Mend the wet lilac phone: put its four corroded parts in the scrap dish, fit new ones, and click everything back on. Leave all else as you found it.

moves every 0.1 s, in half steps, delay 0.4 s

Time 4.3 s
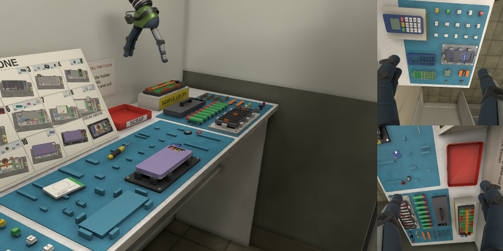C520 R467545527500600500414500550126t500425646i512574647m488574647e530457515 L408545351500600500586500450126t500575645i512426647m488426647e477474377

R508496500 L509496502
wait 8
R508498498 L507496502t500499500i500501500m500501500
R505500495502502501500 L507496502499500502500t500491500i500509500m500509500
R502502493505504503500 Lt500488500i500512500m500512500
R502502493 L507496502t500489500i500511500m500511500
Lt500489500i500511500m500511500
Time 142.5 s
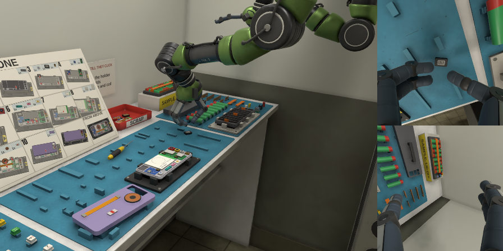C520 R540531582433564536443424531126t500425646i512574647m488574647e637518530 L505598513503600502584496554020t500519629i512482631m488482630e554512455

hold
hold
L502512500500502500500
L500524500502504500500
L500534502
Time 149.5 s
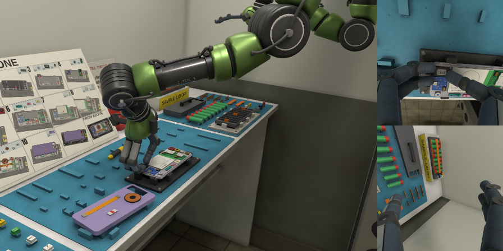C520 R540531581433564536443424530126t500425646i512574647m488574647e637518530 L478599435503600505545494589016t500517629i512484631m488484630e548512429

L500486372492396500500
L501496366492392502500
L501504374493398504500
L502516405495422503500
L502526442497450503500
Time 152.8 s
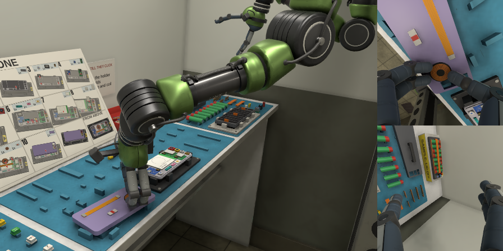C520 R540531581433564536443423530126t500425646i512574647m488574647e637518530 L477601404500600499459500591023t500520630i512480632m488479631e558515423

L502500501
L502496501
L502486501
L503466503
L505448513500498500500
L515446554500494500500
L526456601500490500500
L536472641500488500500
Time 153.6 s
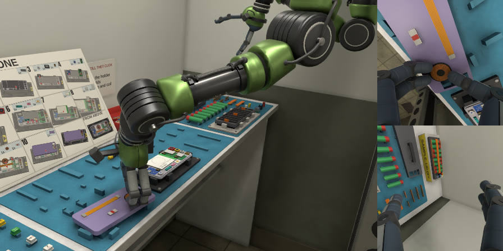C520 R540531581433564536443424530126t500425646i512574647m488574647e637518530 L477600403500600500459500591023t500520629i512480631m488480631e558515423

L539484663502486500500
L541494669502486501500
L539502661502486501500
L532516624502488501500
L522526583
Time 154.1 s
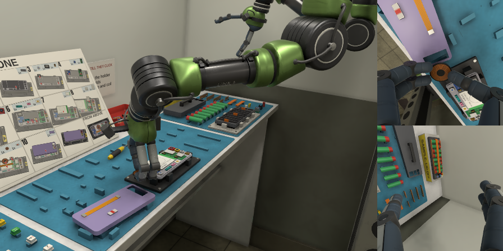C520 R540531581433564536443424530126t500425646i512574647m488574647e637518530 L481592418500600499454501589023t500520629i512480631m488480631e567517429

L513526544
L507518521
hold
L503504503
hold
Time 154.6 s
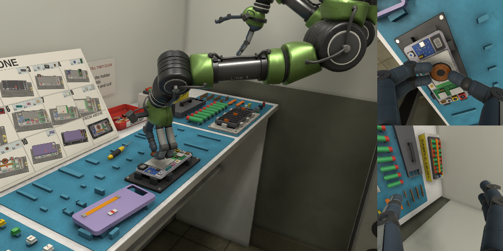C520 R540531582433564536443424530126t500425646i512574647m488574647e637518530 L486594444500600499448500585023t500520629i512480631m488480631e580519434

hold
hold
L501508498503498497500
L501514496505498495500
L501514496
hold
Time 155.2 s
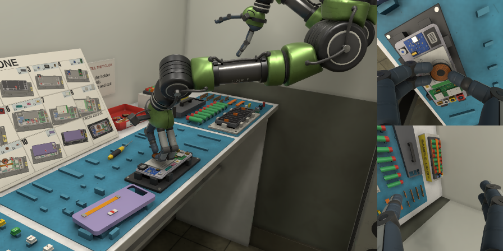C520 R540531581433564536443424530126t500425646i512574647m488574647e637518530 L487596446500600500447500585023t500520629i512480631m488480631e580519434

L500504500502500500500
hold
L502500500
hold
Lt500495497i500505498m500504498
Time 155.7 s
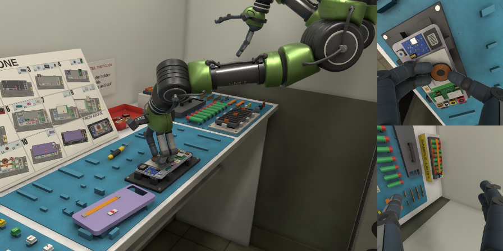C520 R540531581433564536443424530126t500425646i512574647m488574647e637518530 L487598445502600502447499584023t500520629i512480631m488480631e578518434

Lt500498499i500502499m500501499
Lt500501500i500499500m500499500
Lt500502500i500498500m500498500
Lt500504500i500496500m500496500
Lm500497500
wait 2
L502496500
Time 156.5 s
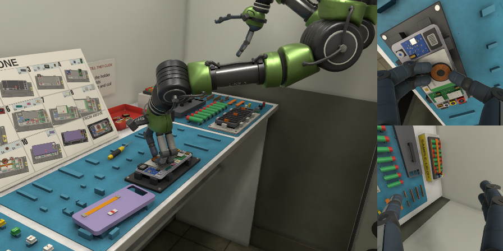C520 R540531581433564536443424530126t500425646i512574647m488574647e637518530 L487598445502600503447499585026t500521629i512479631m488479631e578518434

L502488500
L503482497498500500500
L514482482489500497500
L523488468480500495500
L523498468480500495500
L515506478
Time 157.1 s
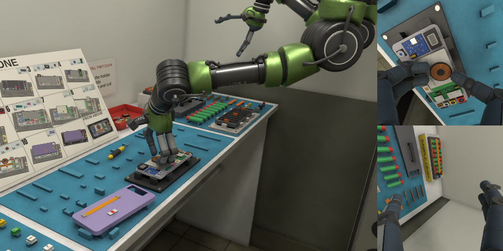C520 R540531581433564536443424530126t500425646i512574647m488574647e637518530 L487598445502600503447499585031t500524629i512476631m488476631e578518434

L508516490
L503522495
L501524498
L503526497t500501501
L503530497
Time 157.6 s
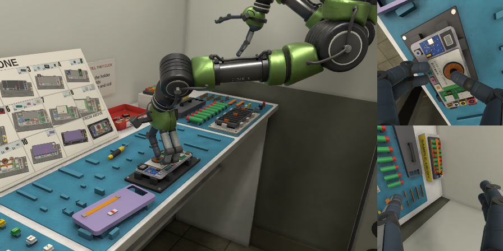C520 R540531581433564536443423530126t500425646i512574647m488574647e637518530 L490597441504600494447508584031t500524629i512476631m488476631e580519434

L505532495498500499500t500504504
L505530495
Lt500506507
L506512492t500508508
L506500492t500509509
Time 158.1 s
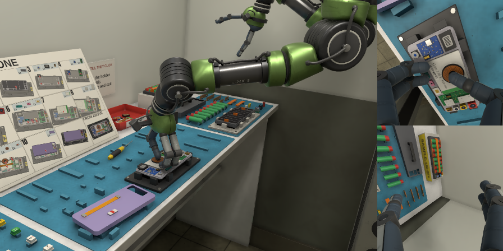C520 R540531582433564536443423531126t500425646i512574647m488574647e637518530 L489599441503600494447507584028t500521625i512476631m488476631e579518434

L506498492t500510509
Lt500509508
Lt500509506
hold
Lt500508504
L501510498
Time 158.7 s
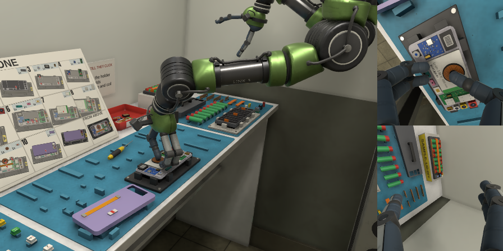C520 R540531582433564536443423531126t500425646i512574647m488574647e637519530 L490598441503600493447507584029t500523629i512476631m488476631e580519434

L501508498t500498502i500504500m500505500
L501502498t500494500i500505500
L501494498t500493499i500505500m500505500
L503488497t500493499i500505500m500505500
L501480498t500495499i500505500m500505500
L501468494500498500500t500497498i500502499m500502499
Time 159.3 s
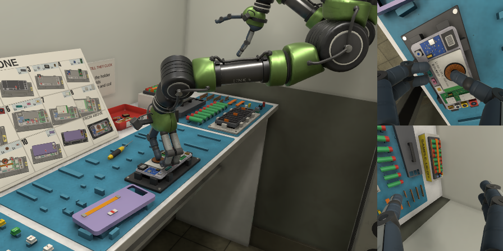C520 R540531581433564536443423530126t500425646i512574647m488574647e636518530 L490597440504600493447508584031t500524631i512476631m488476631e580519434

L494460485500496502500t500499500i500503500m500503500
L475462455503488503500
L456472420506482507500
L436482390506474509500
L427492369507470511500
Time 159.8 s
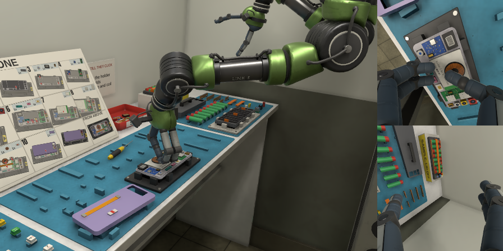C520 R540531581433564536443424530126t500425646i512574647m488574647e637519530 L490595440505600493447509584014t500515630i512484631m488484631e581519435

L423496360509468510500
L422498356509468512500
L422498356509466512500
L423498358509466512500
L426500366509468510500
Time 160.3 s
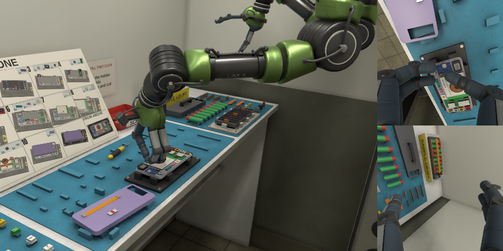C520 R540531582433564536443424530126t500425646i512574647m488574647e637518530 L481590426501600496437504577012t500515630i512486631m488486631e575518433

L433506376508472508500
L451518409506478507500
L470526443
L487524472
L497516488
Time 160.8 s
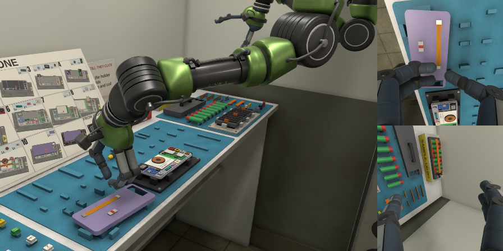C520 R540531581433564536443424530126t500425646i512574647m488574647e637518530 L466590399494600503421494561012t500515630i512486631m488486631e558515423

hold
hold
L502500501
hold
hold
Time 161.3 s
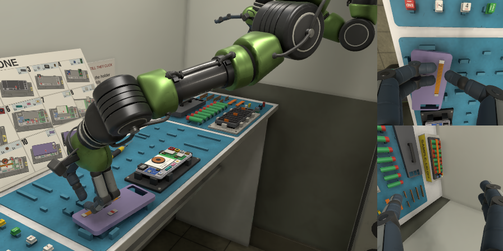C520 R540531581433564536443424530126t500425646i512574647m488574647e637518530 L459594387491599505416490553012t500515630i512486631m488486631e549511415

hold
hold
hold
L503498503
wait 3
L500512502502500500500
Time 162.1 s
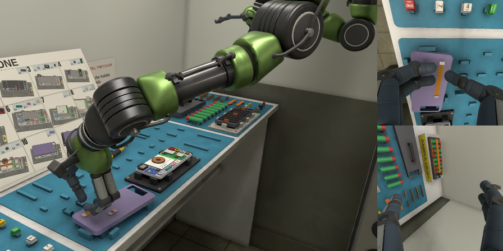C520 R540531581433564536443424530126t500425646i512574647m488574647e637518530 L459595387491599505416490553012t500515630i512486631m488486631e549511415

L499528502502498500500
L499534502
L499532502
L499520502
hold
hold
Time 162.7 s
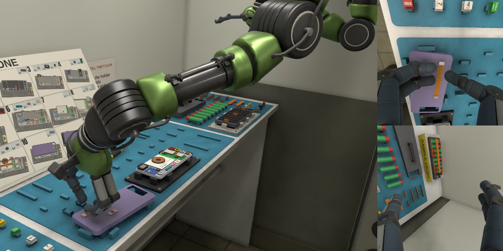C520 R540531581433564536443423530126t500425646i512574647m488574647e637518530 L459597387491599505416490553012t500515630i512486631m488486631e548510415

hold
Lm500499500
hold
L502500500t500495499i500504500m500504500
Lt500494499i500505500m500505500
